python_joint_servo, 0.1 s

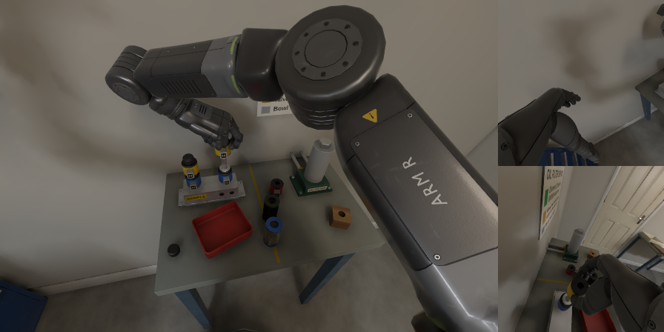R joints 123 -10 -120 59 107 -115 167, 536 -43 997, 21 -16 -96, -32 -94 9, 32, tips 15 24 124, 24 70 125, 6 71 125, -10 43 56, -22 42 51. L joints 120 63 -64 94 85 -104 29, 468 369 1188, 0 0 -100, -100 0 0, 96, tips 15 12 123, 21 -106 124, 4 -106 125, -13 -107 122, -28 -104 102. Torso joints 219. Base. Head -12 38. Camera 134 -16 1309, 69 -17 -70, -21 -98 3
right.servo_j([2.140, -0.168, -2.101, 1.022, 1.870, -2.006, 2.914])
right.gripper.move(0.032)
right.move_thumb(0.015, 0.024, 0.124)
right.move_index(0.024, 0.070, 0.125)
right.move_middle(0.006, 0.071, 0.125)
right.move_ring(-0.010, 0.043, 0.056)
right.move_little(-0.022, 0.042, 0.051)
left.servo_j([2.092, 1.098, -1.121, 1.641, 1.475, -1.815, 0.507])
left.gripper.move(0.096)
left.move_thumb(0.015, 0.012, 0.123)
left.move_index(0.021, -0.106, 0.124)
left.move_middle(0.004, -0.106, 0.125)
left.move_ring(-0.013, -0.107, 0.122)
left.move_little(-0.028, -0.104, 0.102)
torso.move(0.219)
base.move(0.000, 0.000, 0.000)
head.move(-0.217, 0.663)

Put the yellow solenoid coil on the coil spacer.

right.servo_j([2.130, -0.172, -2.104, 1.003, 1.872, -2.014, 2.920])
right.gripper.move(0.017)
right.move_thumb(0.016, 0.044, 0.119)
right.move_index(0.022, 0.061, 0.123)
right.move_middle(0.006, 0.061, 0.122)
right.move_ring(-0.011, 0.043, 0.056)
